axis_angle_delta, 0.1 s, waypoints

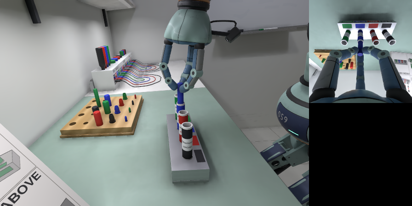R 437 157 157, 19 0 -98, 49 86 9, 9, tips 0 -14 146, 12 6 146, -10 5 146. Base. Camera 475 514 277, 6 -91 -41, -100 -3 -9

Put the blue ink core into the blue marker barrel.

position: 0.0 0.0 -3.1; rotation: 0.65 -0.75 0.06 0.4; gripper: 0.0; thumb: 0.0 0.7 -0.3; index: -1.0 -0.7 -0.6; middle: 1.0 -0.5 -0.6
base: 0.0 0.0 0.0
